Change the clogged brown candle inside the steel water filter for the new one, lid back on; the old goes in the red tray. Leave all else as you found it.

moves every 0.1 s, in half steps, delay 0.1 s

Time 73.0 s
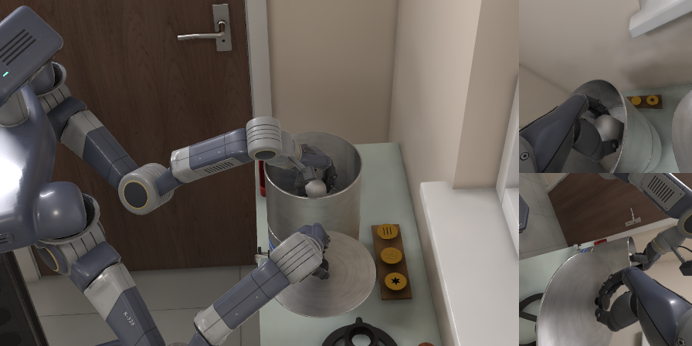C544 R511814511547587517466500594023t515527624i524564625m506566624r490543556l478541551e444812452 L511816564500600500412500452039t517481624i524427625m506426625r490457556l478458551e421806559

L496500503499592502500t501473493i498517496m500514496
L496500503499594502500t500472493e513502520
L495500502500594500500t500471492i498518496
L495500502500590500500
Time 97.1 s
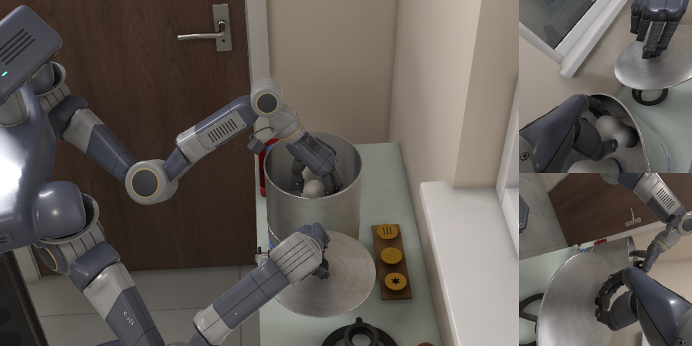C544 R511814511547586517466500594023t515527624i524564625m506566625r490543556l478541551e444811452 L511816564501600501418500558039t516480624i524426625m506426625r491460559l479460553e427801564

L497500501499522502500t500502500i500498500m500498500
L497500501499494502500t500502500i500497500m500497500r500500501l500500501
L497500501500458500500t499503500i500496500m500496500e481512475
L497500501502424501500t499508500i500493500m500493500r500500502l500500502
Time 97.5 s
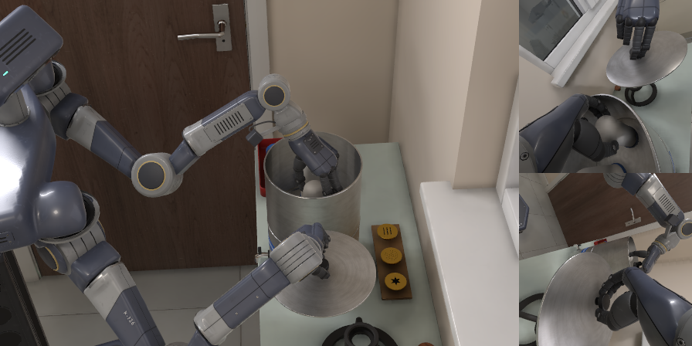C544 R511814511547587517466500594023t515527624i524564625m506566625r490543556l478541551e444812452 L511816564500600500416500555046t516484625i524423625m506422625r491460561l479460554e426801563

L494498499500404500500t499506500i500495500m500496500r499500503l500501504
L496496500501396498500r499499503
L497496501501394498500r500500502l500500502
L497498501501394498500t500499500r500500502l500500502
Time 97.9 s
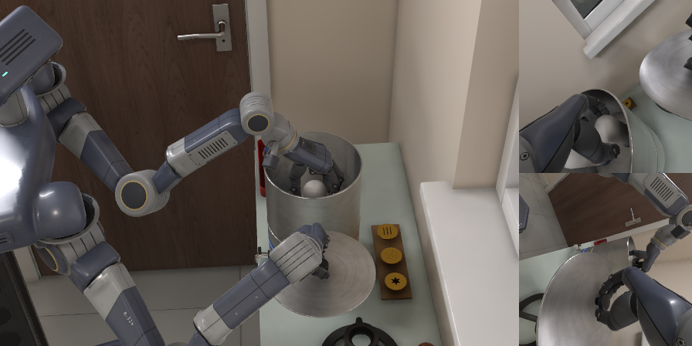C544 R511814511547586517466500594023t515527624i524564625m506566625r490543556l478541551e444812452 L511816564500600500402500482056t515489625i524418625m506418625r490460564l479461558e419805556

L497498501502394501500r500500502
L499498502502396501500
L498496504501408498500
L496496503501422498500
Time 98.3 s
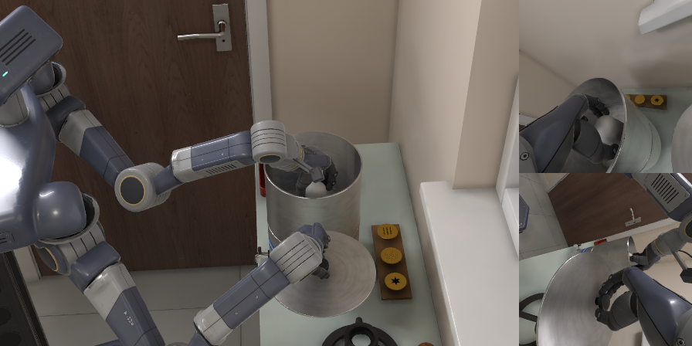C544 R511814511547587517466500594023t515527624i524564625m506566625r490543556l478541551e444811452 L511816564499600500440500420055t515489625i524418625m506418625r490460566l478461560e423796556

L496498503501448498500t500493500i500508500m500507500
L496498503501488498500t500488500i500512500m500512500
L496500500498528499500t500488500i500511500m500511500e483528485
L496500500497562501500t500494499i499501500m500500499
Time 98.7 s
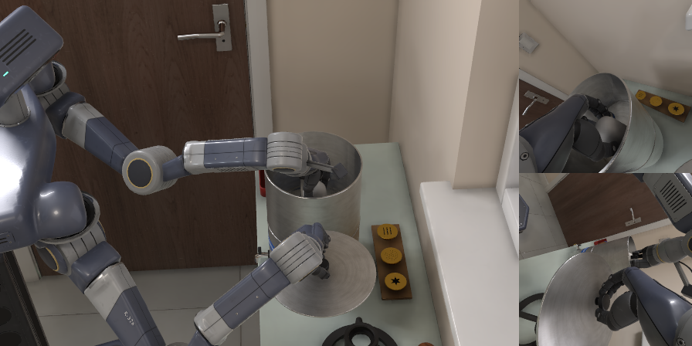C544 R511814511547587517466500594023t515527624i524564625m506566625r490543556l478541551e444812452 L511816564500600500451500413042t515483625i525426626m506426626r490460566l478461560e425792556

L496500500499582502500t501481495i498506498m500505497r500500497l501499498
L496500500500590500500t502468490i498514496m499512495
L496500503500592500500t502467489i498517496m499515495r500500497l501500497
L496498503500592500500t503465489i498520496m500519495r500500497l501500498e496518504
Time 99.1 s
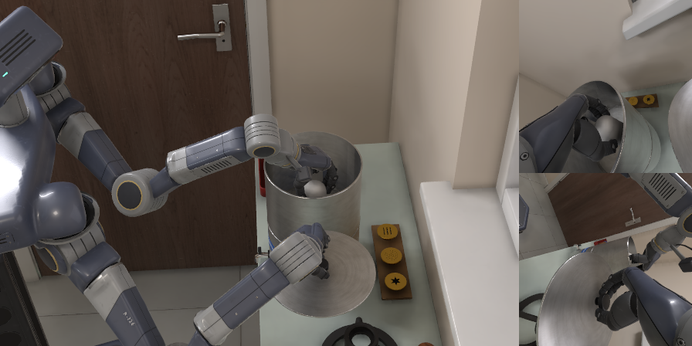C544 R511814511547586517466500594023t515527624i524564625m506566625r490543556l478541551e444812452 L511816564500600500408500460039t516480624i524425625m505425624r490460563l479460557e419804555

L498498504500592500500l500500498
L498498504500592500500i498520495r500500497l500500498
L496500503499590502500t502465488i498519495m500517494l500500498
L496500503499588502500t502466489i498518496m500516495r500499497l500499498
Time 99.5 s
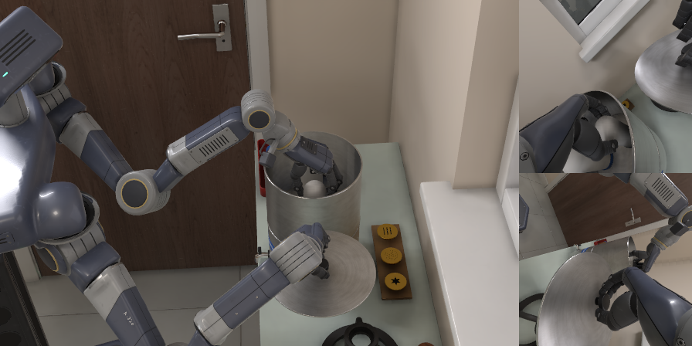C544 R511814511547586517466500594023t515527624i524564625m506566625r490543556l478541551e444812452 L511816564500600500404500527039t516481624i525426625m506426625r490460560l479460555e422804559

L496500503500578500500t501480495i498510498m500509497r500500499l500500499e534472535
L496500503500558500500t500498500i499501500m500501500r500500501l500500501
L495498502499532502500t500501500i500499500m500499500
L495500502499506502500t500502500i500497500m500497500
